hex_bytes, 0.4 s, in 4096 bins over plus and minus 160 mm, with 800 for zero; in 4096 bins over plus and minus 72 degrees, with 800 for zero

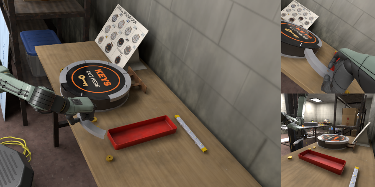R -114 815 877, 15 97 19, 81 -24 53, 14, tips 22 32 129, 23 78 131, 8 54 76, -13 52 68. Base. Camera 908, 9 59 80, 99 -16 0

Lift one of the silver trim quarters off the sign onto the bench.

73B710B1D8047F4846FFF800800800800800800800800800800800800800800800
